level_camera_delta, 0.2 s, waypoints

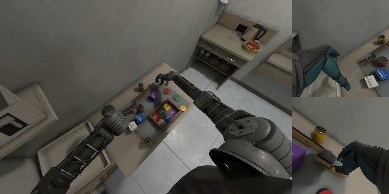R 130 845 613, -5 100 4, -71 -6 70, 21, tips 15 29 125, 24 64 125, 6 65 126, -10 40 66. L -169 570 185, 0 100 0, 69 0 -72, 96, tips 15 12 123, 21 -106 124, 4 -106 125, -13 -107 122. Base. Camera 927, 0 88 47, 100 0 0

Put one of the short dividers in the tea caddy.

R506510503499502500501t500501500i499500500m500500500r500500500 L500500500 B499500500
